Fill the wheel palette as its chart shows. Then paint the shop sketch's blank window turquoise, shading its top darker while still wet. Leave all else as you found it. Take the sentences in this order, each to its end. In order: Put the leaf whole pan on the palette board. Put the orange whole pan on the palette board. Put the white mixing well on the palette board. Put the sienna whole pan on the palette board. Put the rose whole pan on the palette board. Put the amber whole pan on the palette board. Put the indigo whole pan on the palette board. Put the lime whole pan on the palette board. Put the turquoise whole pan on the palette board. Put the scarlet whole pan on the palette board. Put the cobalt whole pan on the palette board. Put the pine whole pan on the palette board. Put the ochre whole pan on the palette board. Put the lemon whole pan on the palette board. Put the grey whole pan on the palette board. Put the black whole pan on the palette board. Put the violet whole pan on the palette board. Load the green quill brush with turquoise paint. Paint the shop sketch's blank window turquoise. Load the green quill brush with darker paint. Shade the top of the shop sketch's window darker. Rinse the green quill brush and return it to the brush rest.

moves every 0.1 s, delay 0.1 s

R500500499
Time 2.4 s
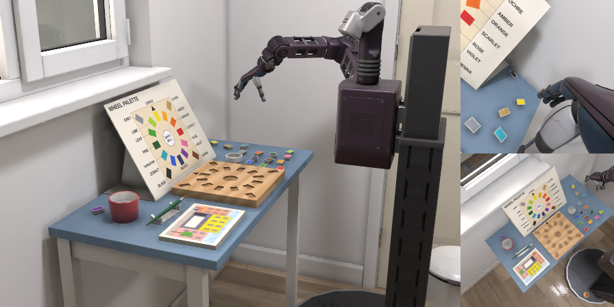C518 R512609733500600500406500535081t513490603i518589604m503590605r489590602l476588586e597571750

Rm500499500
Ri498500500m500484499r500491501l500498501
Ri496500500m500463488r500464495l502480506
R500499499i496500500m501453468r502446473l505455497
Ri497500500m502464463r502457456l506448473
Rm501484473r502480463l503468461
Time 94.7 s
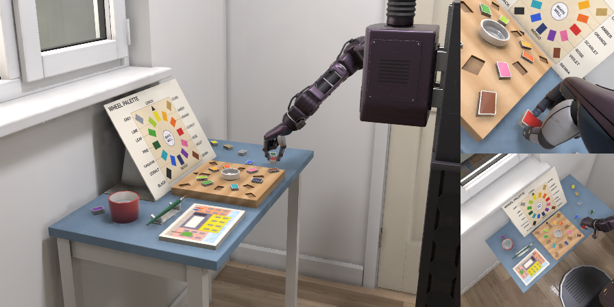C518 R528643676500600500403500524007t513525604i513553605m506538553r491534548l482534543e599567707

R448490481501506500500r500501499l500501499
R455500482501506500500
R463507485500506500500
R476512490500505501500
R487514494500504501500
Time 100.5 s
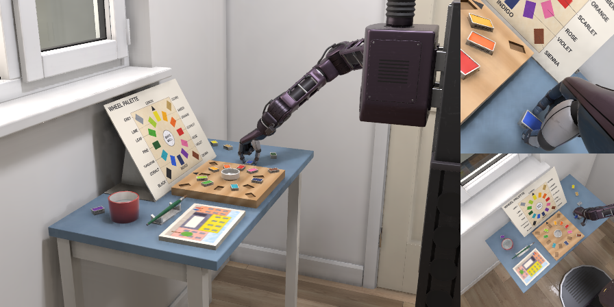C518 R511653693500600500407500536009t512524604i513555605m506536562r492534555l482532550e585571704

Rt501506498i501494498m500500498r500501499l500501499
Rt502511496i502489496m500500497r500500497l500500498
Ri502490497
Rt501510497i502490497m500500497r500500498l501500498
Rm500500497r500500498l501500498
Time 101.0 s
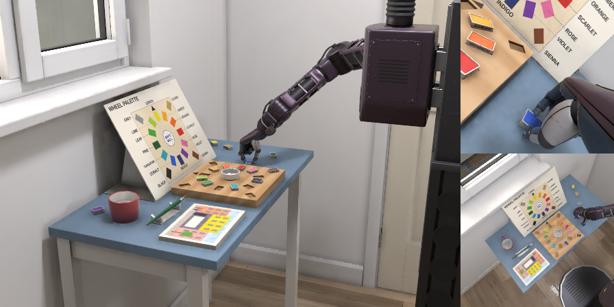C518 R511653693500600500407500536007t513526604i513554605m506536559r492534553l482533548e585571704

Rr500500498
Rm500500497r500500498l500500498
hold
R500496498m500500497r500500498l500500498
R500489497500499500500
R500480492500494500500
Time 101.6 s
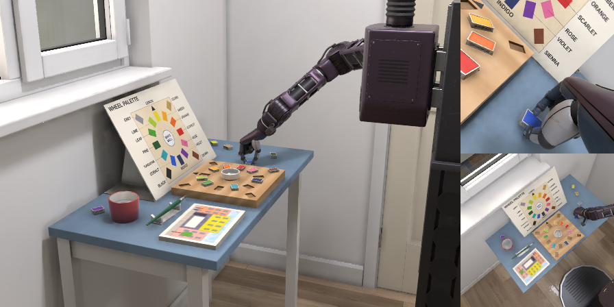C518 R511653693500600500407500536007t513526604i514554605m506537555r492534550l482533545e585570704

R500473483500486500500m500501499r500501499l500501499
R499471468500480500500
R497472453500478500500e494483501
R497478441500478500500e485485498
R497485437500478500500r499501499l500501499e479491495
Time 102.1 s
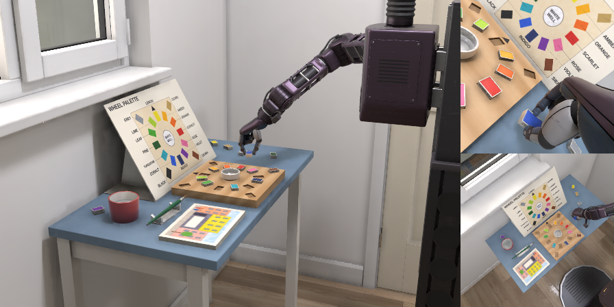C518 R511641682500600500401500512007t513526604i514554605m506537553r492534548l482534544e586563705

R497492436500478500500
R497498435500477499500
R497503435499477499500
R497507438499478500500
R498511446499478500500
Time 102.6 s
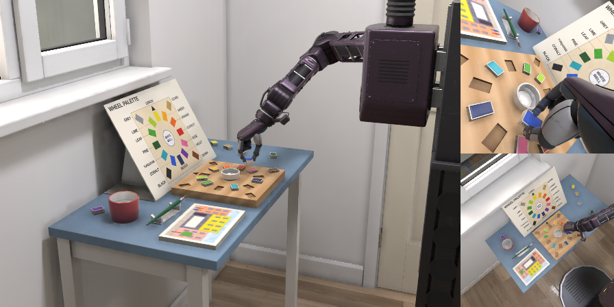C518 R510638650500600501403500474007t513526604i514554605m506537553r491535547l482535543e573563700

R499514455500478500500e470504481
R499515469500480500500e475501483
R499514482500483500500e483499488
R500511491499488500500e489499492
Re496499497
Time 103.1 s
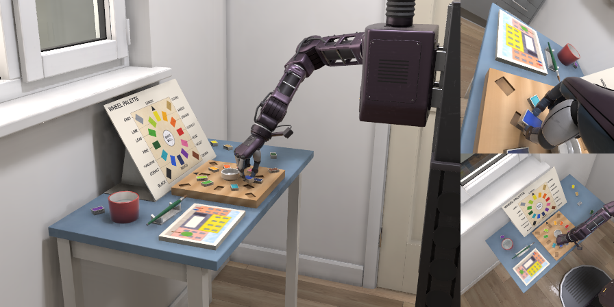C518 R509644631500600501418501442007t513526604i514554605m506537553r491535547l482535543e559565692

R500501499
hold
R500500499
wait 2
R501500499
R501501499500502500500
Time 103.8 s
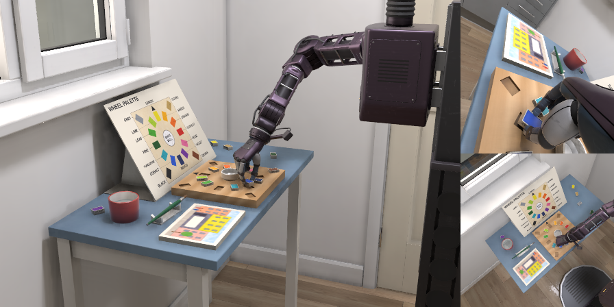C518 R509646630500600500421500438007t513526604i514554605m506537553r491535547l482535543e558565691

R501502499
R501504499501502500500
R501506499
hold
R500502498
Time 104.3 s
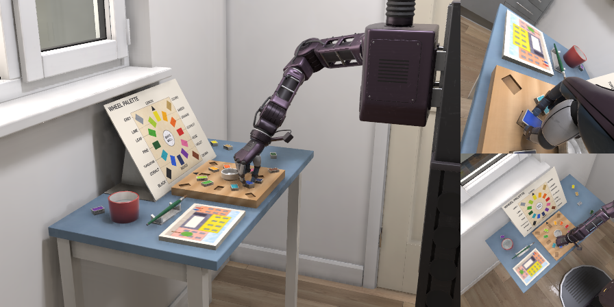C518 R509647630500600500420500441007t513526604i514554605m506537553r491535547l482535543e559567691

R500500499
hold
hold
Rt501506498i500493498r500501500
Rt500501500i500498500r500501500
Rt500499500i500502500r500499500
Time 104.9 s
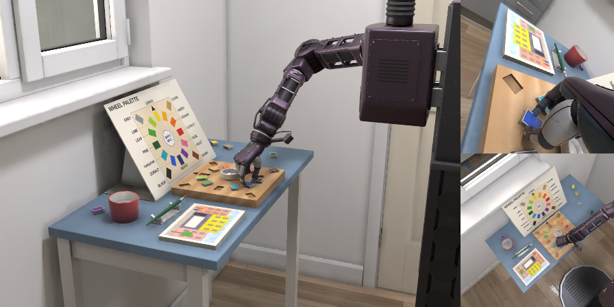C518 R509648630500600500420500441008t513525604i513554605m506537553r491536547l482535543e559567691

Rt500497500i501504500r500499500
Rt500497500i500504500
Ri500503500
hold
Ri500502500
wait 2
R500497499i500502501
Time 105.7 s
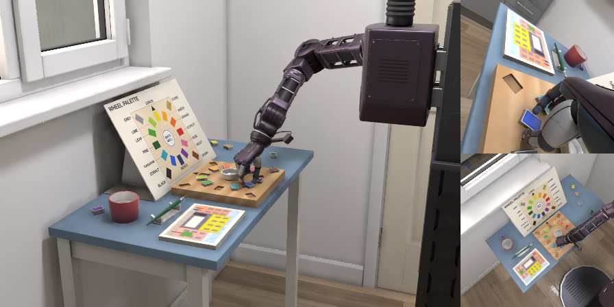C518 R509648630500600500420500441013t512522604i514558605m506537553r492535547l482535543e559567691

R500491499
R501486502t500497500i500502500m500499503r500500502l500500501
R504485510t500496500m500499506r500499503l500499504
R507487523500502500500i499501500m500499506r500499506
R513491542500507500500t500497500i499501500m499500505l500499502e529484521
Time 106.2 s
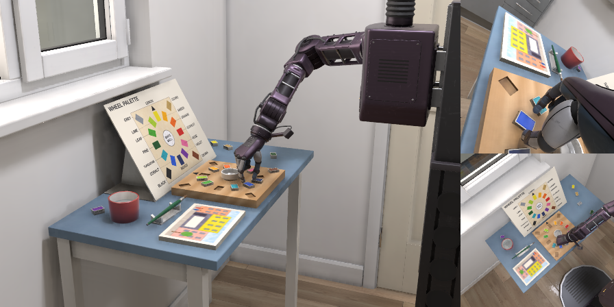C518 R510644632500600500420500441016t512520604i514561605m506536556r492534549l482534544e560564692

R517495556500511500500m499500504l501498503e540485525
R519499562500512500500i500501500r500500502l501499503
R518502563500513500500r500500502e546495520
R518504562500513500500e549502517
R518504562500513500500l500500501e548506513
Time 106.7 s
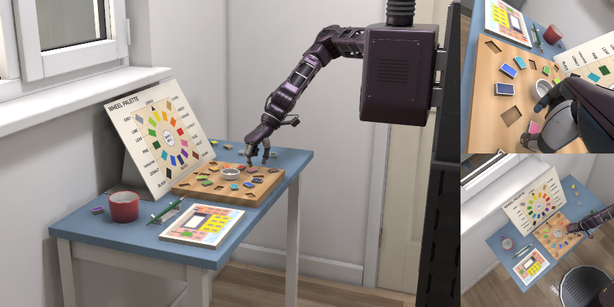C518 R517642659500600500411500455020t512517604i513562605m505536562r492534555l482532549e579558703

R519505564501513500500e544506509
R519506564501513500500e540505506
R518507563500513500500e532506503
R518507562500513500500e525503502
R517506557501512500500e518502501
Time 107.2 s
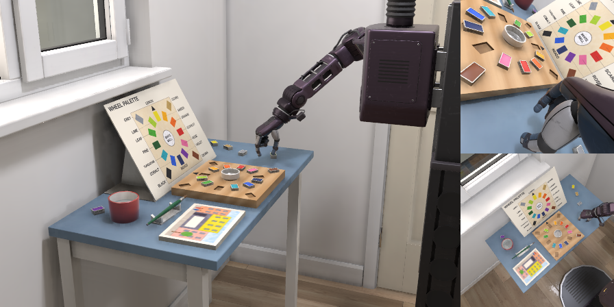C518 R525644687500600500404500474020t512517604i513562605m505536562r492534555l482532550e599560708

R515506550501512500500
R511504538501511500500
R507503525500508500500
R503501512
hold
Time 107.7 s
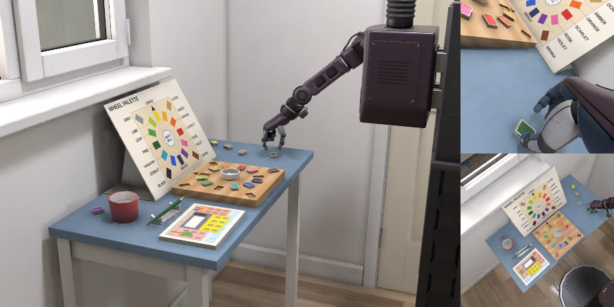C518 R532647713500600500400500495020t512517604i513562605m505536562r492534555l482532550e606562708

R500499499501500500500
hold
hold
hold
hold
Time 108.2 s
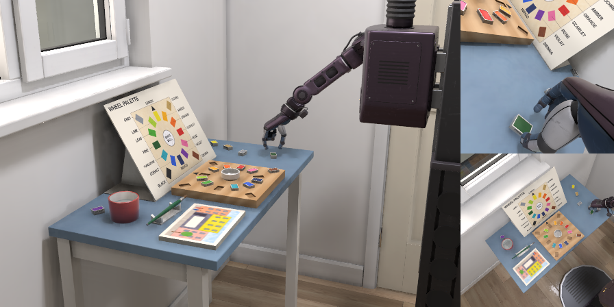C518 R532647714500600500400500496020t512517604i513562605m505536562r492534555l482532550e606562708

R500506498
R500512498
R500514498
R500512499
R500508499
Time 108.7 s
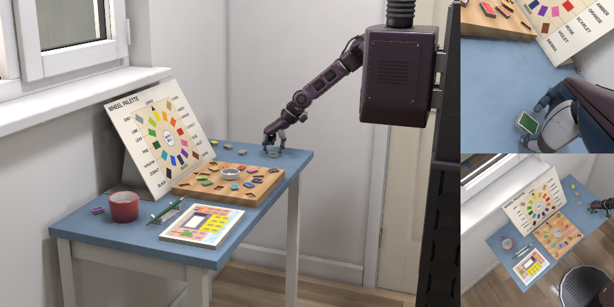C518 R532652714500600500400500496020t512517604i513562605m505536562r492534555l482532550e604564708

hold
hold
Rt501505500i500495500
Rt500511500i500489500
Ri500488500
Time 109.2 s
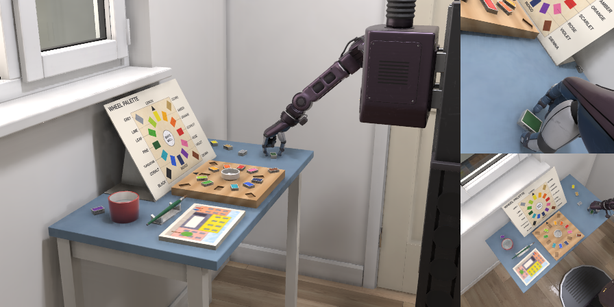C518 R532653714500600500400500496017t513519604i513560605m505536562r492534555l482532550e604565708

Rt500501500i500498499
Rt501504499i501495498m500500499r500500499l500501499
Rt501509497i501491496m500500497r500500497l501500498
Rt501511497i501490497
Rm500500497l501500498
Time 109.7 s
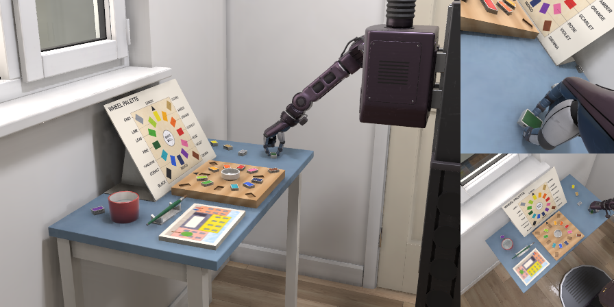C518 R532653714500600500400500496007t513525604i513553604m505536560r492534554l482533548e604565708

Rm500500497r500500498l500500498
Rr500500498
Rm500500497r500500498l500500498
hold
Rm500500498r500500498l500501498
hold
R500499498m500501498r500501498
hold
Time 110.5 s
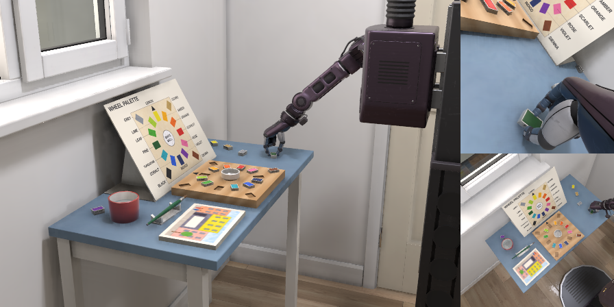C518 R532653714500600500400500496007t513525604i513553604m505536554r492533549l482534544e604565708

R500498498
Rr500501499l500501499
hold
hold
R498493495
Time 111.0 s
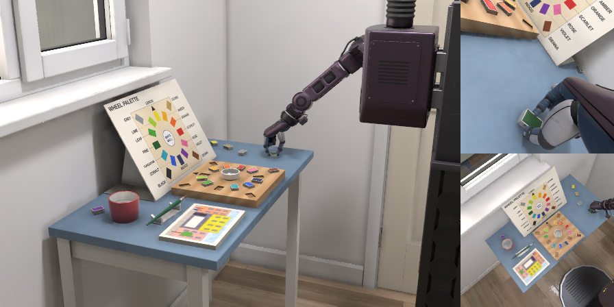C518 R532653714500600500400500495008t513525604i513553604m505537553r492535548l482535543e604565708

R496487491500501500500
R492483482500503499500r499501499e500489501
R488482475500505499500e503496500
R483481465500506500500
R476480453500506500500
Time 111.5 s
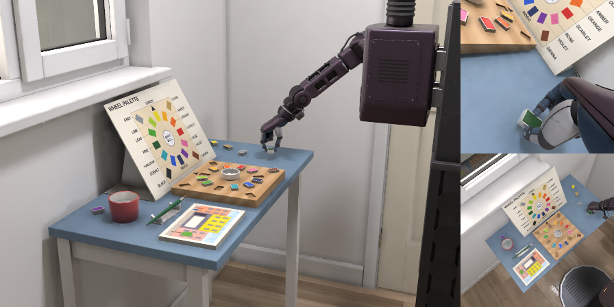C518 R528646707501600500400501500008t513525604i513553604m505537553r491536547l482535543e604562708

R470480444500507501500
R467482440500507501500
R468485440500507500500
R468488439500507500500e455513490
R468491438500508500500e448513485
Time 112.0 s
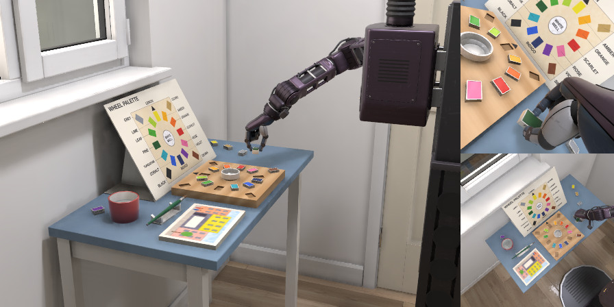C518 R514638679500600500401500511008t513525604i513553604m505537553r491536547l482535543e595567706

R468493438500507501500
R468495438500507500500
R468498437500507500500e441511467
R469502439500507500500e444512461
R471507442501507500500e450514457
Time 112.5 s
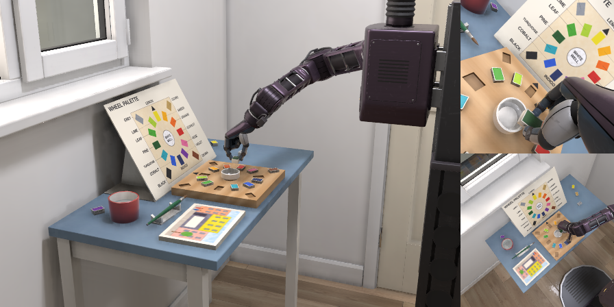C518 R498636648500600500403500524008t513525604i513553604m505537553r491536547l482535543e568574695

R475512449500507500500e460516457
R480516459500507501500e467510461
R487518472500506501500e477506470
R493517484500505501500e487506480
R497513493500503500500t500511497
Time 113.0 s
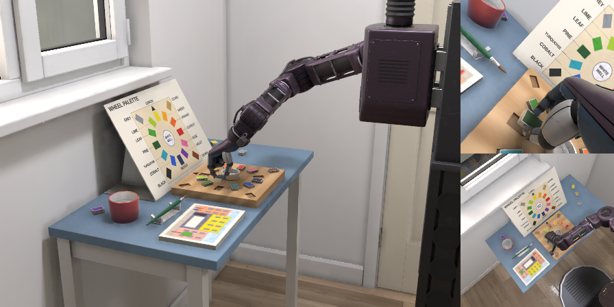C518 R488643628500600500406500535008t513525604i513553604m505537553r491536547l482535543e548580675

hold
hold
hold
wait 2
R501500500
hold
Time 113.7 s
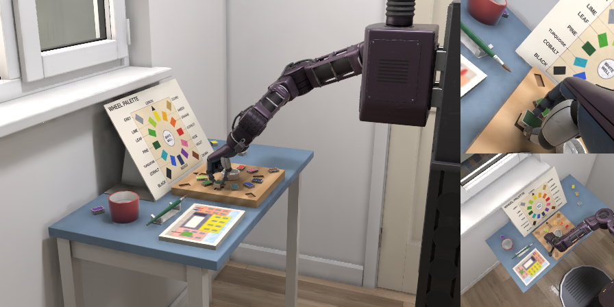C518 R488645627500600500407500537007t512526604i513553605m505537553r491536547l482535543e547581672

hold
hold
R501500499500501500500
R501501499500502500500
R501502498500503500500e496497497
R501503498e495496496
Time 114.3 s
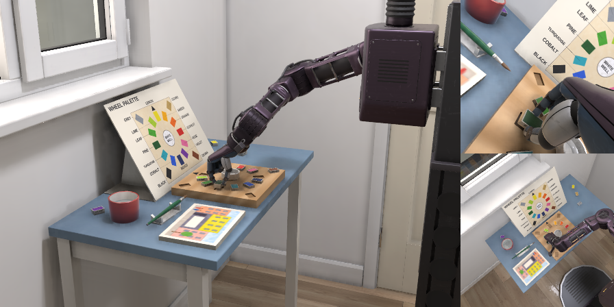C518 R488646627500600500408500538007t512526604i513553605m505537553r491536547l482535543e547582672

R501504498e496497497
R500505499e498499498
Re498499498
hold
hold
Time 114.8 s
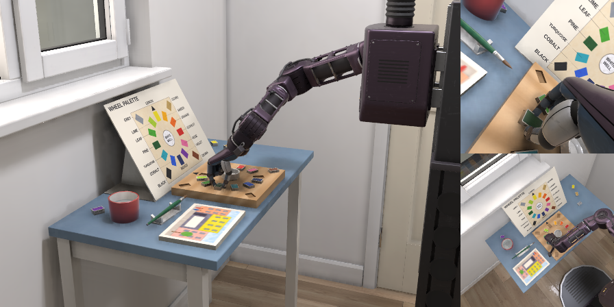C518 R488648627500600500408500540007t512526604i513554605m505537553r491536547l482535543e546580671

Rt501507498i501493499
Rt500503500i500498500
Rt500499500i500501500
Rt500497500i500503500
Rt500496500i500504500
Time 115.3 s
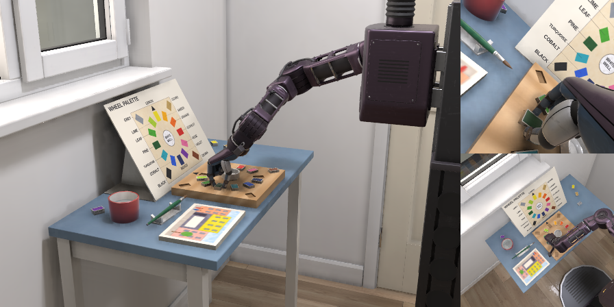C518 R488648627500600500408500540009t512524604i513555605m505537553r491536547l482535543e546580671

Ri500503500
hold
Ri500502500
hold
Ri500502500
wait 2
R501498499
R501492499
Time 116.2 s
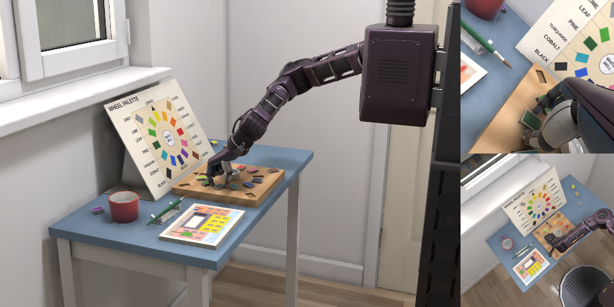C518 R488648627500600500408500540014t512521604i513559605m505537553r491536547l482535543e546580671

R501487499t500499500m500500502r500500501l500500501e496488502
R505486497t501498500m500500505r501497503l500499503e494482502
R511489494m500499506r500498505e493481500
R516490492t501498500i500501500m500499506r500499503l501499504e494482500
R518490492m500500504r500500502l500500503e495482501
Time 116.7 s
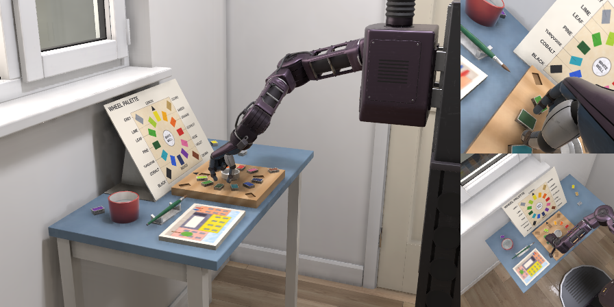C518 R491643626500600500408500540016t512519604i513560605m505537558r492533551l482534546e544575672

R513493494m500500502r500500502e497488501
R506497497501501500500m500500502e497494498
Rr500500502l500500501e499498499
Rr500500502
hold
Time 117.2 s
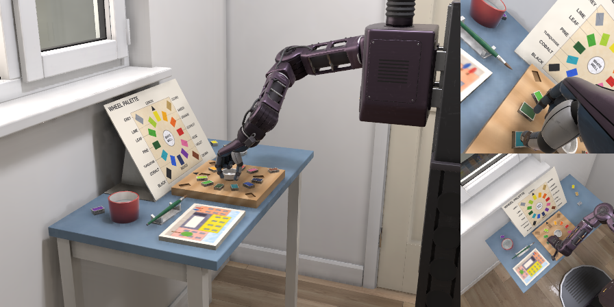C518 R495641624500600500408500540017t512519604i513561605m505536562r492533554l481534549e543570672

Rr500500502l501499501 B503498503
B513494510
R500500500 B527488520
B539482530
B547479537
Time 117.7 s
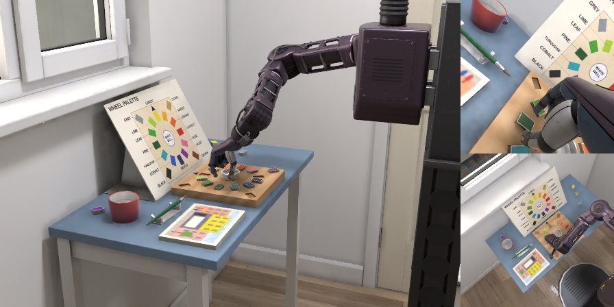C518 R488640625499600501407499536017t513519604i513561605m505536562r492533556l482533550e535570674

B552477540
B552477540
B546479537
B539483531
B527488521
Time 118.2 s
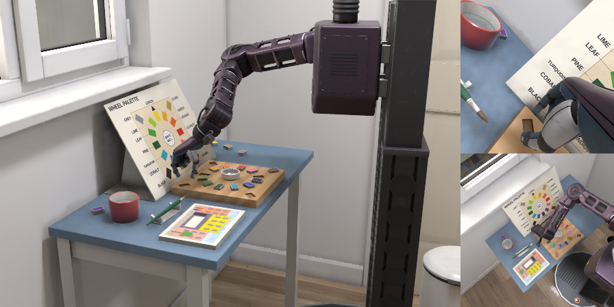C518 R462641628500600500403500522017t513519604i513561605m505536562r492533556l482533550e503570683

B513494510
hold
hold
hold
hold
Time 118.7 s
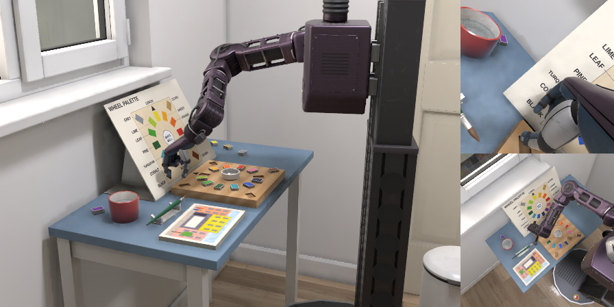C518 R458640627499600500402499520017t513519604i513561605m505536562r492533556l482533550e493570684

hold
hold
hold
R503498505t500498500i500501500e500493504
R505496514500498500500e501485510
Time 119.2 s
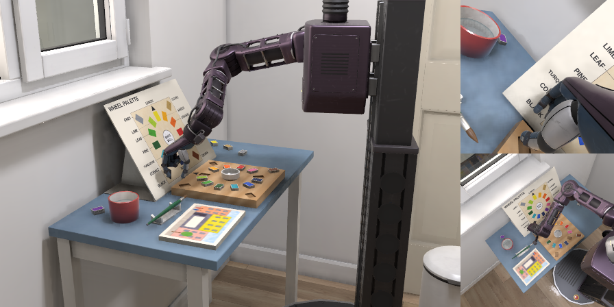C518 R457640628500600500402500520017t513519604i513561605m505536562r492533556l482533550e493570685

R509495525500494500500e507482524
R513496535500490500500
R517497547500488500500
R519497555500487500500
R521497559500487500500
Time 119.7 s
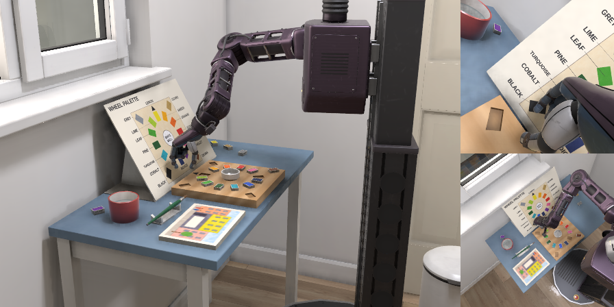C518 R462639642500600500400500508019t512517604i513562605m505536562r492533556l482533550e499563699

R522498560500487500500e554491556
R522499560500487499500e561495551
R521500560500487499500e564498543
R521501560500487500500e565498535
R521501560500487500500e562495527
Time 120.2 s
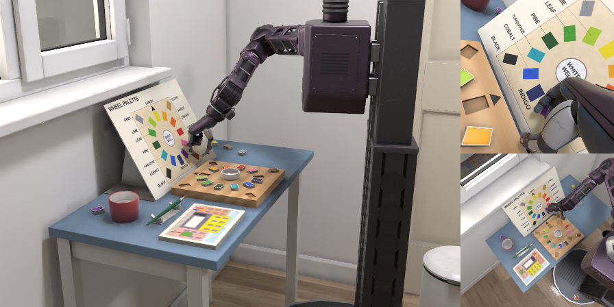C518 R473638675500600500401500483019t512517604i513562605m505536562r492533556l482533550e525559725

R521501561500487500500e558494520
R520502558500487500500e547493513
R517502549501489500500
R513502540501491500500
R511502535501492500500e514493502
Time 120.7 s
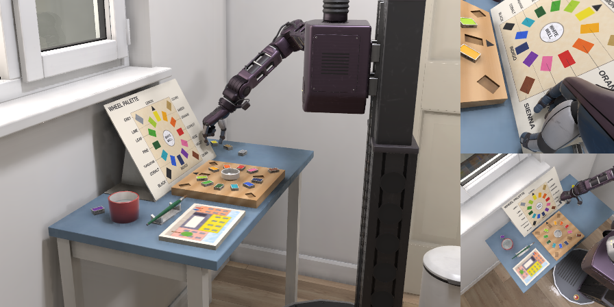C518 R482639703500600500407500463019t512517604i513562605m505536562r492533556l482533550e551556735

R511503536501492500500e518504501
R513504537500492500500e521510501
R515505538500491500500e517512500
R515506540500489500500e512512499
R515509543500488500500e503510499
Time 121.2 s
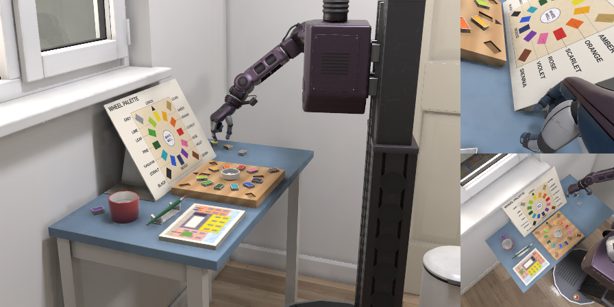C518 R488642723500600500413500451019t512517604i513562605m505536562r492533556l482533550e559557736

R513511538500488501500e495509499
R509512527500490501500
R504510514500493501500
R502505505
R501502500
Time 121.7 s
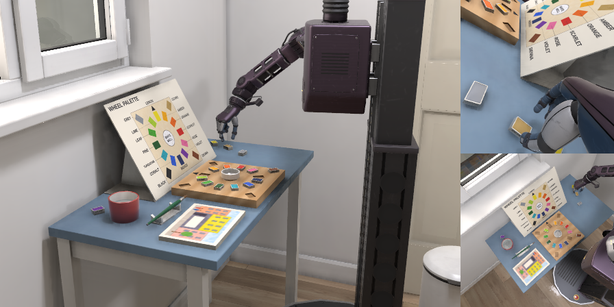C518 R493647737499600499422499438019t512517604i513562605m505536562r492533556l482533550e558562735

hold
hold
R500506499501500499500
R499512499
R500515499
R500513500
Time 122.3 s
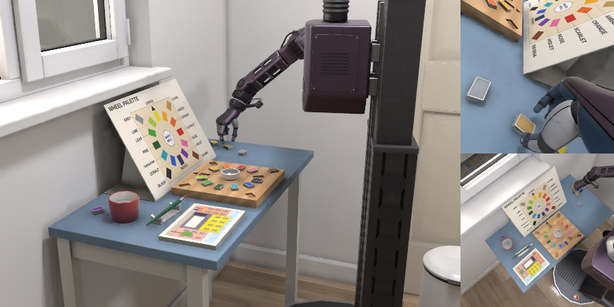C518 R493650737500600500422500438019t512517604i513562605m505536562r492533556l482533550e556563735

R500508499
hold
hold
Rt500505500i500496500
Rt500511500i500490500
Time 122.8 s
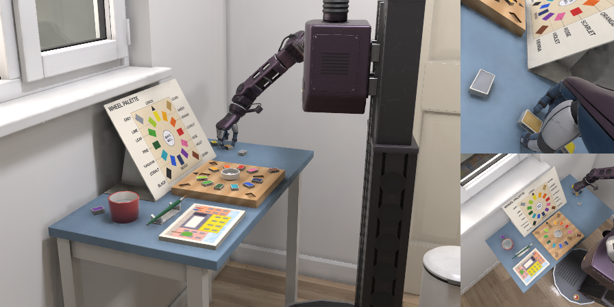C518 R492653737500600500422500438019t512517604i513562605m505536562r492533556l482533550e554565734

Rt500511500i500490500
Rt500501500i500499500
Rt501504499i501496499m500500499r500501499l500500499
Rt501508497i501491497m500500497r500500497l500500498
Rt501510497i501490497l501500498
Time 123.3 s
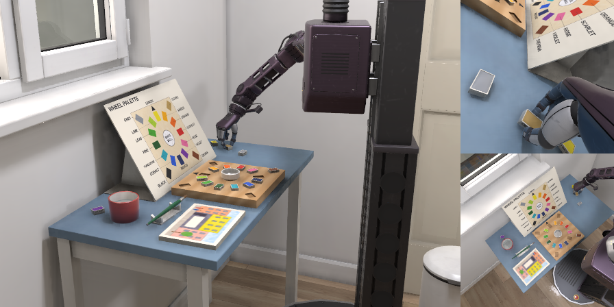C518 R492653737500600500422500438008t513525604i513555605m505536562r492534555l482533549e554565734

Rt501510497i501490497m500500497l501500498
Rm500500497r500500498l501500498
Rr500500498
Rm500500497r500500498l500500498
hold
Rm500500497r500500498l500500498
hold
R500499499
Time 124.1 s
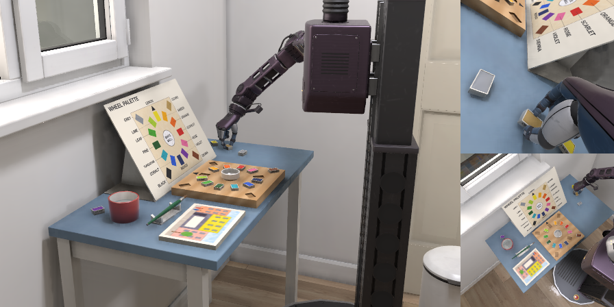C518 R492653737500600500422500438007t513526604i513554605m505536555r492533550l482533545e554565734

Rm500501499r500501498l500501499
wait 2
R499494494
R498489488e510496501
R495486476500503500500
R494486465500505500500
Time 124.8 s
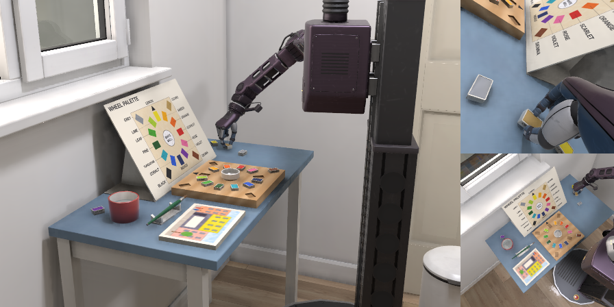C518 R492651735500600500422500438007t513526604i513554605m505537553r492534548l482534544e556564735

R490485451500507500500
R489487442500507500500
R488490442499506500500
R490492448499505500500
R491494450499505500500
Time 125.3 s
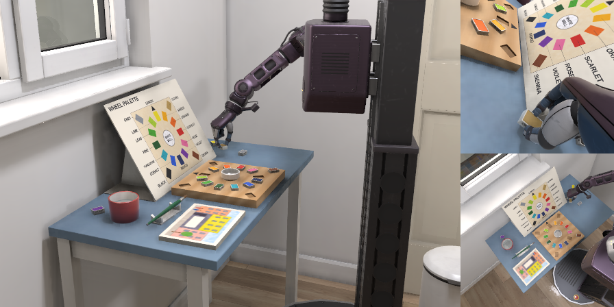C518 R488645713500600501416500446007t513526604i513554605m505537553r492534548l482534544e557560735

R491496449500506500500
R490498448500506500500t500510497i502490497r500501499l500501499
R490499452500507501500
R491501459499508501500
R494503471499507501500
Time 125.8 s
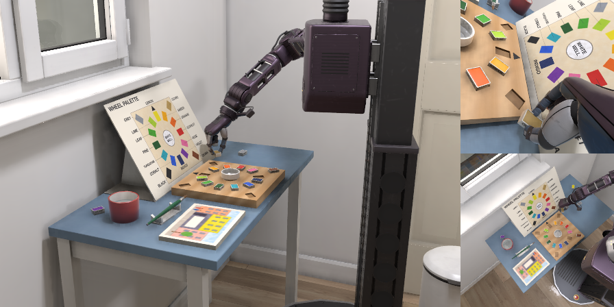C518 R484644688500600500411500453007t512526604i513554605m505537553r492535547l482535543e549564734

R496505481500505500500r499501500
R498504490
R499502495500501500500
hold
R501500500
